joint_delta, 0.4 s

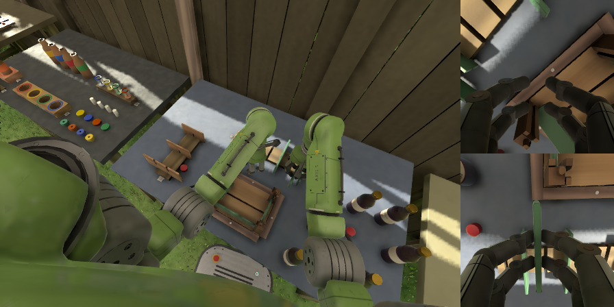R joints -13 -18 72 57 125 142 59, 478 -108 144, 2 0 -100, 20 98 0, 2, tips 18 -8 146, 18 9 146, -18 9 146, -18 -8 146. L joints -20 -14 66 55 52 -137 104, 469 56 112, -1 0 -100, -84 -54 1, 18, tips 19 17 147, 18 -17 146, -18 -17 146, -18 17 147. Torso joints 766. Base. Camera 97 21 798, 49 17 -85, 32 -95 0

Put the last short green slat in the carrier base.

R405277596660437587526498t500523487i500466479m500470482r500529483 L542673399374431601573500t500500500i500500500m500500500r500500500 B500500500
